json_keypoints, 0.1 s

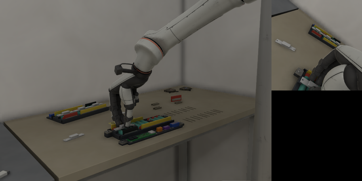R 380 466 847, 0 1 -100, 75 66 1, 12, tips 21 47 178, 34 81 179, 9 81 179, -14 58 86, -30 57 78. Base. Camera -518 355 1149, 98 7 -21, 7 -100 -3
{"arm": {"points": [379.3, 465.6, 967.5, 367.7, 455.6, 847.4, 392.1, 476.9, 847.6], "thumb": [20.9, 47.3, 177.6], "index": [33.8, 81.0, 179.1], "middle": [9.2, 81.0, 178.5], "ring": [-14.2, 58.1, 86.3], "little": [-30.4, 57.2, 78.1]}, "base": [0.0, 0.0, 0.000]}

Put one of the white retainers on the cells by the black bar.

{"arm": {"points": [379.3, 465.6, 968.4, 366.4, 454.3, 848.3, 393.5, 478.1, 848.6], "thumb": [20.8, 45.3, 177.6], "index": [33.8, 83.4, 177.9], "middle": [9.2, 83.5, 178.4], "ring": [-14.7, 57.8, 86.6], "little": [-29.4, 56.8, 78.8]}, "base": [0.1, 0.1, 0.000]}
